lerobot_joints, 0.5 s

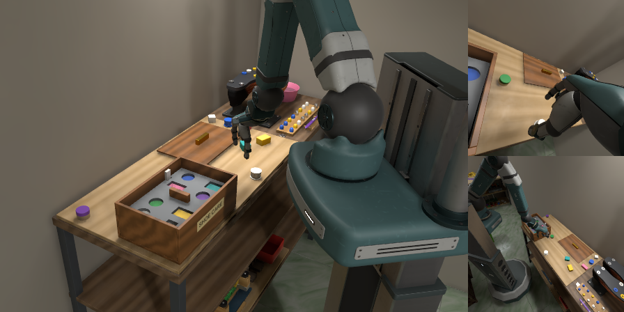R joints 79 37 134 -28 -1, 159 -431 150, -1 -1 -100, 20 -98 0, 44, tips 15 7 125, 15 87 125, 7 44 74. Torso joints 770. Base. Camera 419 673 774, -18 -85 -50, -98 19 4
{"j1.pos": 78.9, "j2.pos": 37.0, "j3.pos": 133.9, "j4.pos": -28.1, "j5.pos": -0.9, "grip.pos": 46, "thumb_x.pos": 15.2, "thumb_y.pos": 6.5, "thumb_z.pos": 124.6, "index_x.pos": 15.3, "index_y.pos": 87.0, "index_z.pos": 125.3, "middle_x.pos": 6.6, "middle_y.pos": 43.5, "middle_z.pos": 73.7, "t1.pos": 770.0, "forward.pos": 0.0, "left.pos": 0.0, "turn_left.pos": 0.0}

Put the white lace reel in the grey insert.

{"j1.pos": 87.4, "j2.pos": 51.8, "j3.pos": 123.1, "j4.pos": -33.1, "j5.pos": 0.0, "grip.pos": 45, "thumb_x.pos": 15.2, "thumb_y.pos": 6.6, "thumb_z.pos": 124.6, "index_x.pos": 15.3, "index_y.pos": 86.8, "index_z.pos": 125.3, "middle_x.pos": 6.6, "middle_y.pos": 43.3, "middle_z.pos": 73.2, "t1.pos": 770.1, "forward.pos": 0.0, "left.pos": 0.0, "turn_left.pos": 0.0}
